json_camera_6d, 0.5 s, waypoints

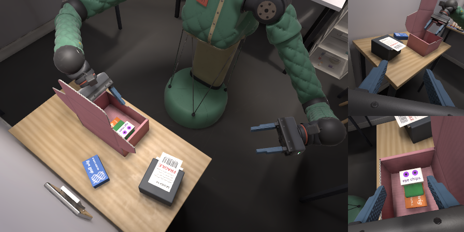R -212 -22 755, 53 73 44, -56 69 -46, 73. L 263 76 680, -98 14 14, -6 -87 48, 64. Base. Camera 788, 8 -50 -86
{"right": {"position": [-0.212, -0.022, 0.755], "rotation": [0.641, 0.003, -0.768, -0.558, 0.688, -0.463], "gripper": 0.073}, "left": {"position": [0.263, 0.076, 0.680], "rotation": [-0.187, -0.465, -0.865, -0.058, -0.874, 0.483], "gripper": 0.064}, "base": [0.000, 0.000, 0.000]}

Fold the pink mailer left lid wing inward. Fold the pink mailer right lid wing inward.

{"right": {"position": [-0.279, -0.115, 0.708], "rotation": [0.806, 0.229, -0.546, -0.513, 0.731, -0.450], "gripper": 0.040}, "left": {"position": [0.147, 0.055, 0.635], "rotation": [-0.450, -0.535, -0.715, 0.089, -0.823, 0.561], "gripper": 0.040}, "base": [0.000, 0.000, 0.001]}
